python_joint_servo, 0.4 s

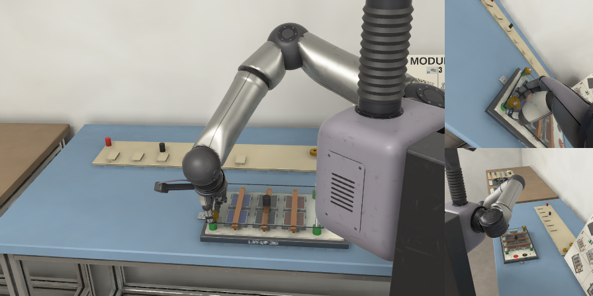R joints 112 -4 59 106 87 89 -23, 398 55 56, 2 -3 -100, 62 -79 3, 19, tips 12 22 104, 19 53 105, 5 54 105, -8 35 48. Torso joints 794. Base. Camera -361 642 694, 69 -57 -45, -65 -75 -5
arm.servo_j([1.948, -0.070, 1.023, 1.849, 1.524, 1.556, -0.407])
arm.gripper.move(0.019)
arm.move_thumb(0.012, 0.022, 0.104)
arm.move_index(0.019, 0.053, 0.105)
arm.move_middle(0.005, 0.054, 0.105)
arm.move_ring(-0.008, 0.035, 0.048)
torso.move(0.794)
base.move(0.000, 0.000, 0.000)

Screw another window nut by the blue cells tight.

arm.servo_j([1.772, -0.125, 1.068, 1.341, 2.059, 1.783, 0.208])
arm.gripper.move(0.004)
arm.move_thumb(0.015, 0.043, 0.097)
arm.move_index(0.019, 0.044, 0.102)
arm.move_middle(0.005, 0.045, 0.101)
arm.move_ring(-0.008, 0.036, 0.047)
